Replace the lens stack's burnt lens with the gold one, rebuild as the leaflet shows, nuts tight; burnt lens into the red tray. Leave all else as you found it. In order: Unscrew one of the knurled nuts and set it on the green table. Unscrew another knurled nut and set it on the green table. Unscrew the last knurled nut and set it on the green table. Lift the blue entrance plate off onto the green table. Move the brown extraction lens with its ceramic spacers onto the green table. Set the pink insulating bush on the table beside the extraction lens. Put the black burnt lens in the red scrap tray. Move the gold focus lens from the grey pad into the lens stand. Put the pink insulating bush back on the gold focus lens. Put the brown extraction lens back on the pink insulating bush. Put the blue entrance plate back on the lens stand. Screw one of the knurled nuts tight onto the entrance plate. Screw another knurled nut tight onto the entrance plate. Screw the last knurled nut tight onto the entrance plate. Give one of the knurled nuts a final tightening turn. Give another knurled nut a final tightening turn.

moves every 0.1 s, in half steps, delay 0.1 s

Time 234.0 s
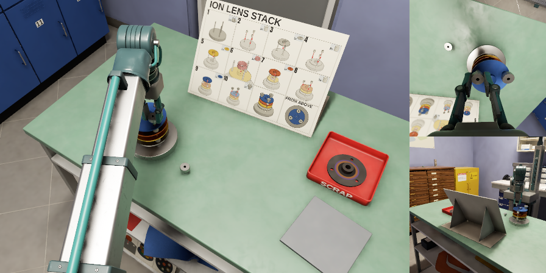C552 R466675404500600500405500530025e463624380

R500512500
hold
R500506500
hold
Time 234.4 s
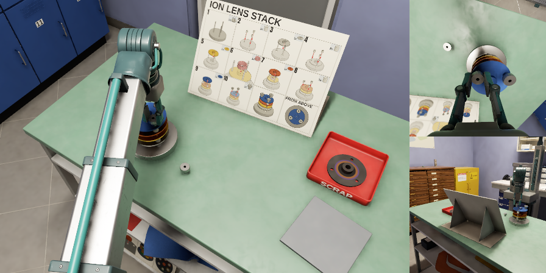C552 R466677405500600500405500530025e463626380

hold
R500504500500546500500
R500504500500594500500
R500504500500632500500
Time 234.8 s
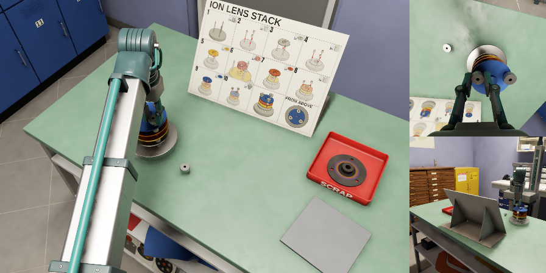C552 R466677405500600500408500540025e463626380

R501504499500646500500
R501504499500652500500
R501504499500654500500
R501504499500654500500
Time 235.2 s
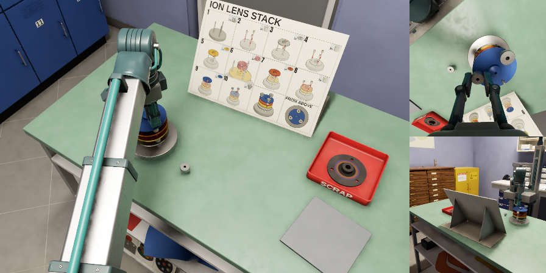C552 R466677405500600500463500593025e463626380

R501504499500654500500
R501504499500654500500
R501504499500654500500
R501504499500654500500
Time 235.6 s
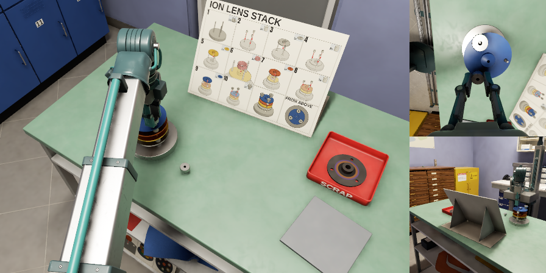C552 R465677405500600500544500590025e463626380

R501504499500654500500
R501504499500654500500
R501504499500654500500
R501504499500654500500
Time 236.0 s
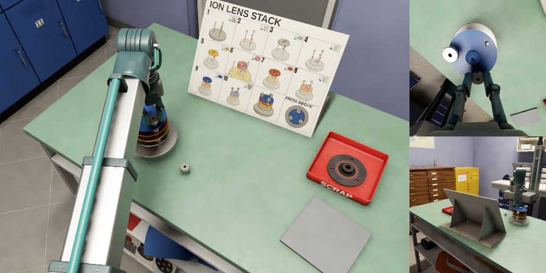C552 R466677405500600500596500528025e463626380

R501504499500654500500
R501504499500654500500
R501504499500654500500
R501504499500654500500
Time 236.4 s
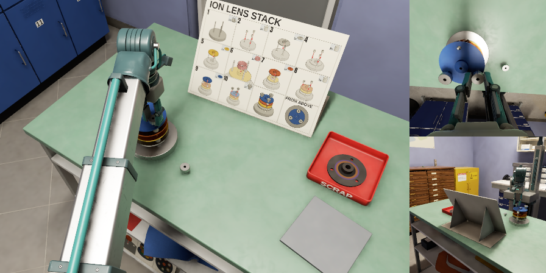C552 R466677405500600500585500447025e463626380

R501504499500654500500
R501504499500654500500
R501504499500654500500
R501504499500654500500
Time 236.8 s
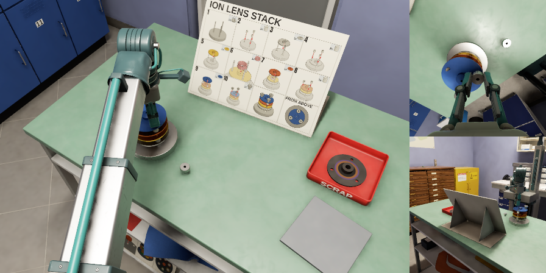C552 R466677405500600500518500402025e463626380

R501504499500654500500
R501504499500656500500
R500504500500656500500
R500504500500654500500
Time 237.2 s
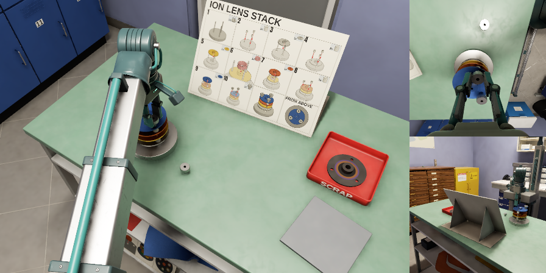C552 R466677405500600500439500421025e463626381

R500504500500646500500
R501504499500608500500
hold
hold
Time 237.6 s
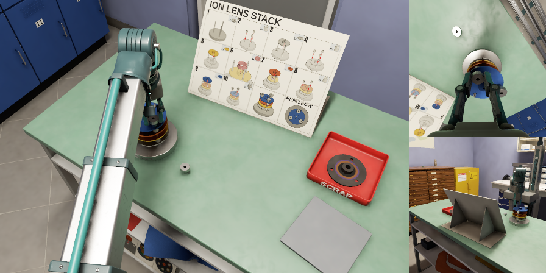C552 R466677405500600500402500481025e463626380

hold
hold
R500504500500502500500
hold
hold
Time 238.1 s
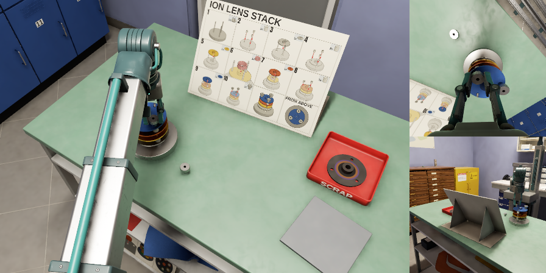C552 R466677405500600500401500488025e464626380

hold
R500500500
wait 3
R500500500500500500510
R500500500500500500509
hold
hold
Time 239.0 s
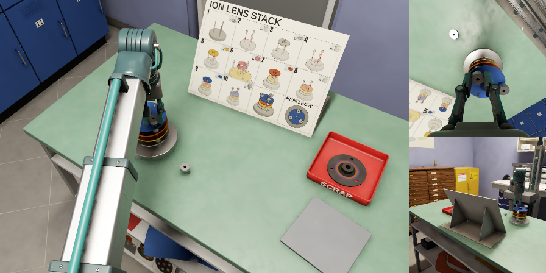C552 R466677405500600500401500488027e463626380

hold
hold
R500502500500482500500
R500502500500440500500
R500504500500396500500
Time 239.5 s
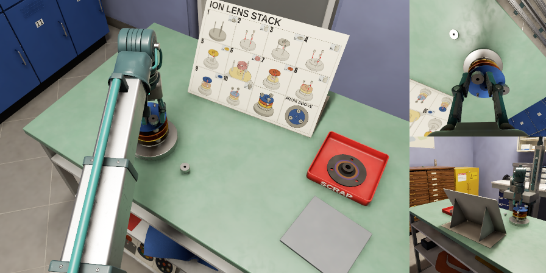C552 R466677405500600500401500487034e463626380

R500502500500366500500
R500502500500354500500
R500500500500350500500
R500500500500348500500
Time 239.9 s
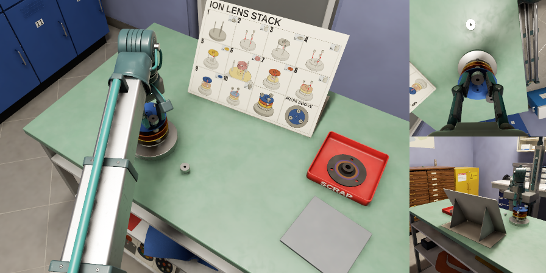C552 R466678405500600500427500431034e463626380

R500500500500348500500
R500500500500348500500
R500500500500348500500
R500500500500346500500
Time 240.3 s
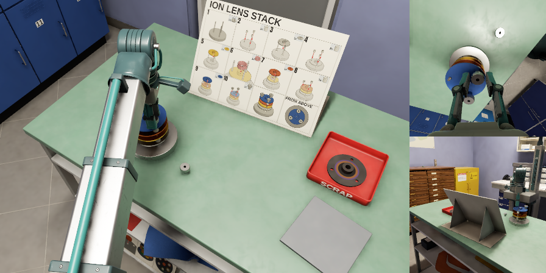C552 R466678405500600500502500400034e463626380

R500500500500346500500
R500500500500346500500
R500500500500348500500
R500500500500348500500
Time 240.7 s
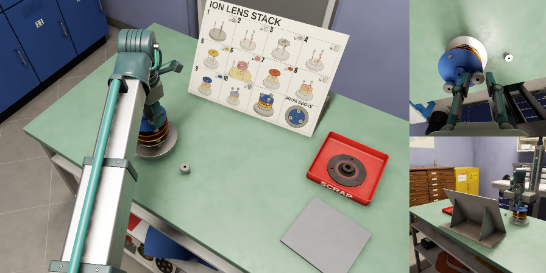C552 R466678405500600500576500435034e463626380

R500500500500348500500
R500498500500348500500
R500498500500348500500
R500500500500348500500
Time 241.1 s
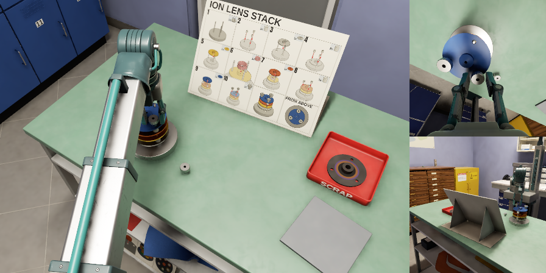C552 R466678405500600500599500512034e463626380

R500500500500346500500
R500500500500346500500
R500500500500346500500
R500500500500348500500
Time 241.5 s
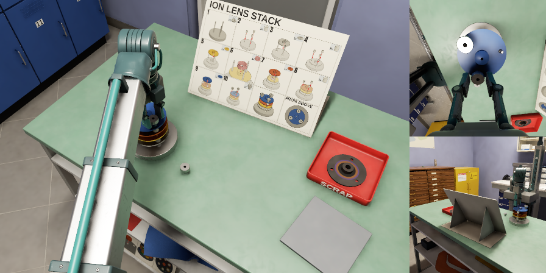C552 R466678405500600500557500582034e463626380

R500500500500348500500
R500500500500348500500
R500500500500348500500
R500500500500348500500
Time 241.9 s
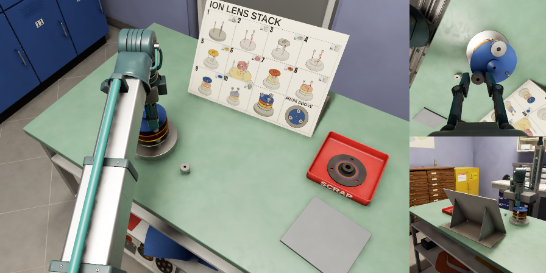C552 R466678405500600500477500597034e463626380

R500500500500348500500
R500500500500364500500
R500498500500406500500
hold
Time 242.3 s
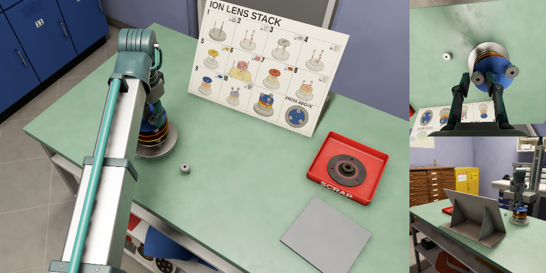C552 R466678405500600500413500550034e463626380

hold
R500500500500496500487
hold
hold
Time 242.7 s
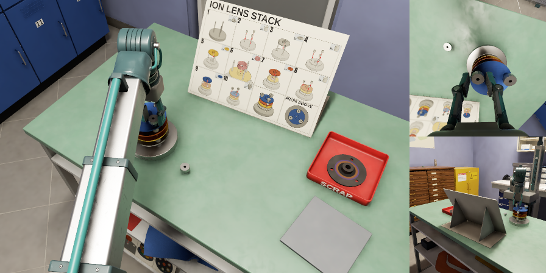C552 R466677405500600500405500530034e463626381

hold
hold
hold
R500500500500518500497
R500500500500560500497
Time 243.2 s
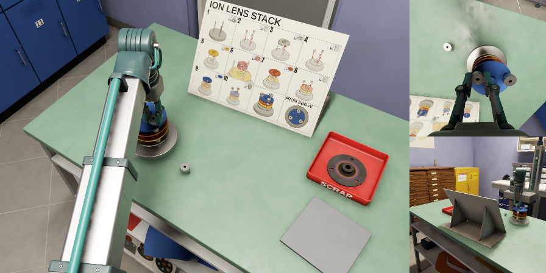C552 R466677405500600500405500530024e463626381

R500500500500604500500
R500500500500634500500
R500500500500646500500
R500500500500650500500
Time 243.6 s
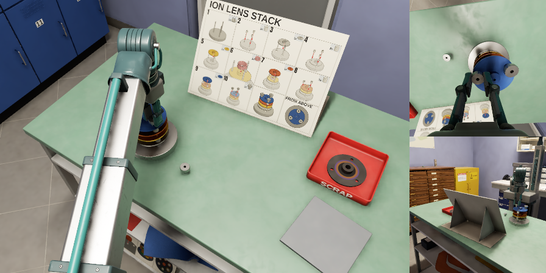C552 R466677405500600500426500568024e463626380

R500500500501652499500
R500500500500652500500
R500500500500654500500
R500500500500654500500
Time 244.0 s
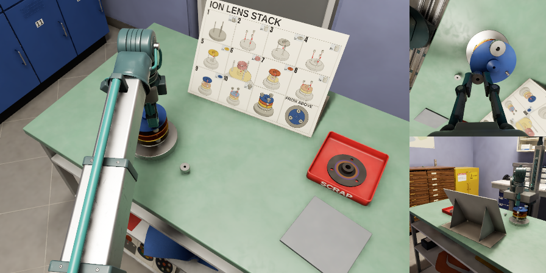C552 R465677405500600500500500600024e463626380

R500500500500654500500
R500500500500652500500
R500500500500652500500
R500500500500652500500
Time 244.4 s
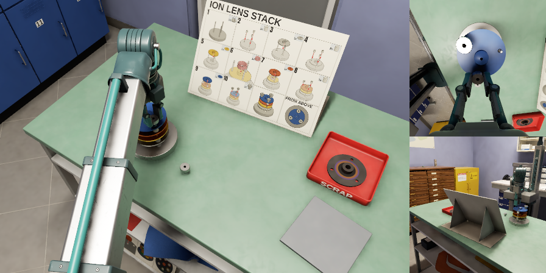C552 R466677405500600500574500567024e463626380

R500500500500652500500
R500500500500652500500
R500500500500654500500
R500500500500654500500
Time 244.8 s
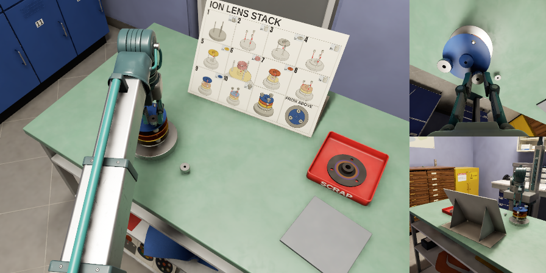C552 R466678405500600500599500490024e463626380

R500500500500654500500
R499500499500652500500
R499500499500652500500
R499500499500652500500
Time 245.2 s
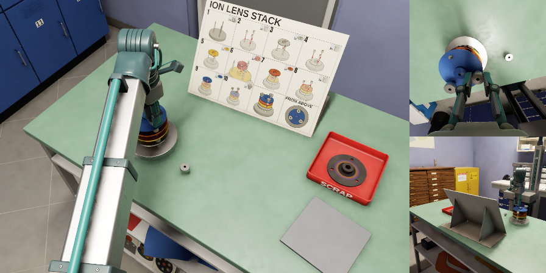C552 R466678405500600500559500419024e463626380

R500500500500652500500
R500500500500654500500
R500500500500654500500
R500500500500654500500
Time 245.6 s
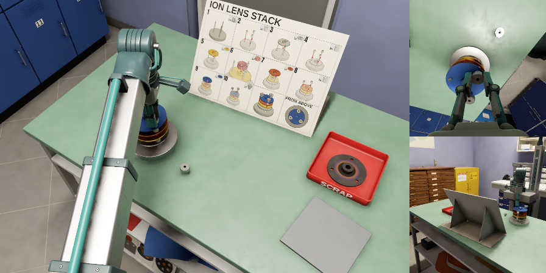C552 R466678405500600500480500402024e463626380

R500500500500652500500
R500500500500652500500
R500500500500636500500
R500500500500592500500
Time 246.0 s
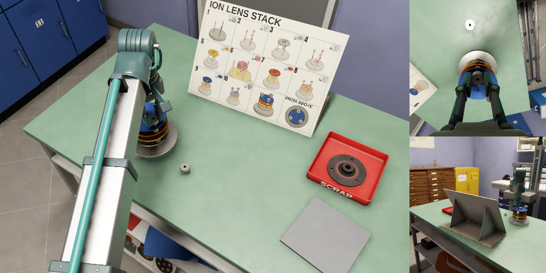C552 R466678405500600500414500450024e463626380

R500500500500548500500
R500500500500518500500
hold
hold
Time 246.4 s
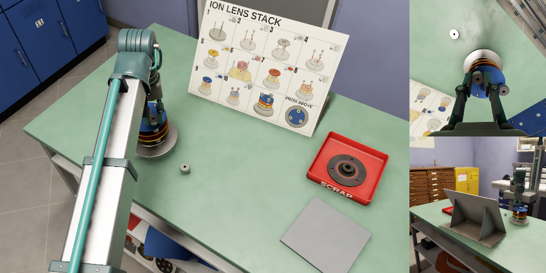C552 R466678405500600500401500488024e463626380

hold
R500500500500500500510
hold
hold
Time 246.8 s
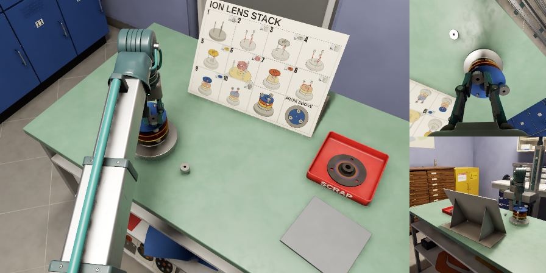C552 R466678405500600500401500488027e463626380

hold
R500500500500496500500
R500500500500462500500
R500500500500418500500
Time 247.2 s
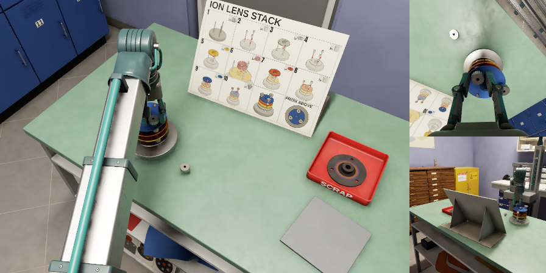C552 R466678405500600500401500487034e463626380

R500500500500378500500
R500500500500358500500
R500500500500350500500
R500500500500348500500
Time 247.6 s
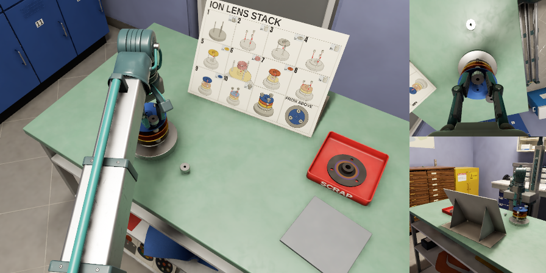C552 R466678405500600500427500431034e463626380

R500500500500348500500
R500500500500348500500
R500500500500348500500
R500500500500348500500
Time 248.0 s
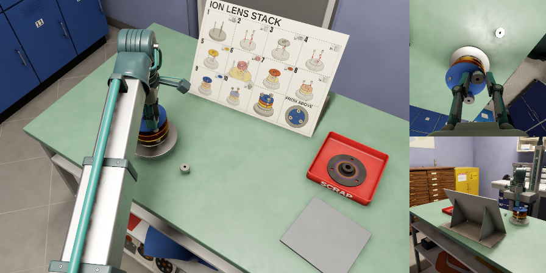C552 R466678405500600500502500400034e463626380

R500500500500348500500
R500500500500348500500
R500500500500346500500
R500500500500346500500
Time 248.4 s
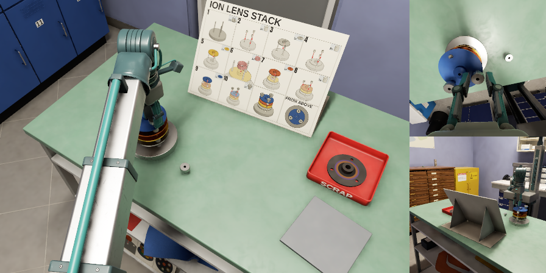C552 R466678405500600500576500434034e463626380

R500500500500346500500
R500500500500348500500
R500500500500348500500
R500500500499348499500
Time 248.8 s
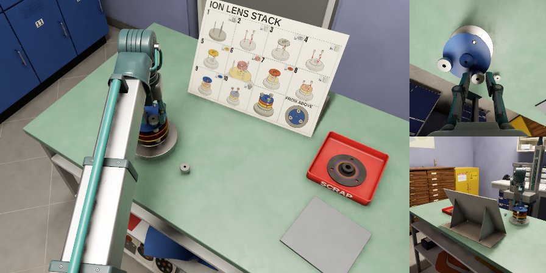C552 R466678405500600500599500513034e463626380

R500500500500348500500
R500500500500348500500
R500500500500348500500
R500500500500346500500
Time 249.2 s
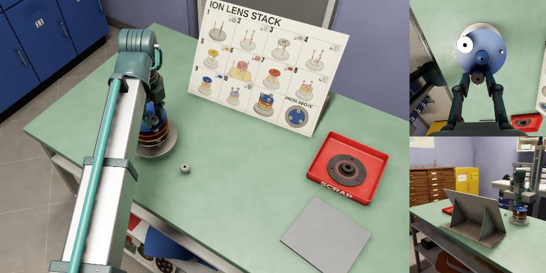C552 R466678405500600500557500582034e463626380

R500500500500346500500
R500500500500346500500
R500500500500348500500
R500500500500348500500
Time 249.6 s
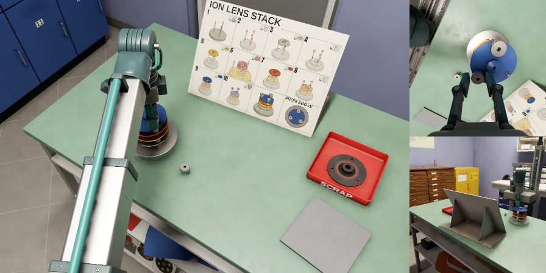C552 R466678405500600500477500597034e463626380

R500500500500348500500
R500500500500350500500
R500500500500384500500
hold
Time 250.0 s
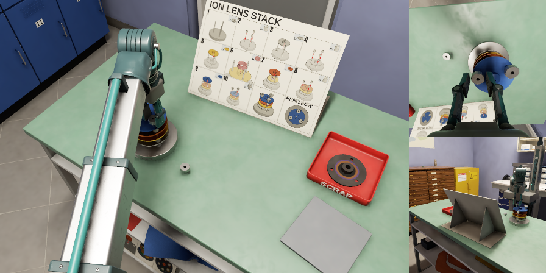C552 R466678405500600500413500549034e463626381

R500500500501470501500
R500500500501490501487
hold
R500500500500500500500
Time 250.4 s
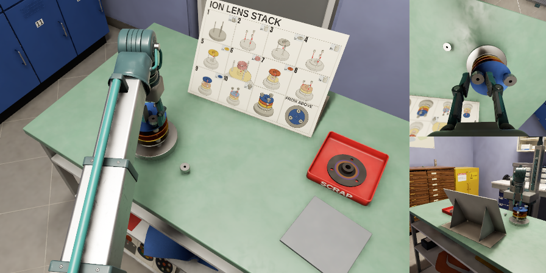C552 R466678405500600500405500530032e463626380

hold
R500500500500504500500
R500500500500538500500
R500500500500584500495
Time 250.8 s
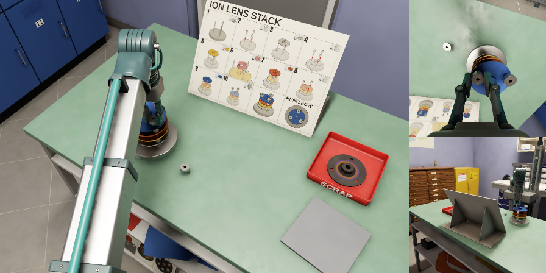C552 R466678405500600500405500531026e463626380

R500502500500622500500
R500502500500642500500
R500502500500648500500
R500502500500652500500
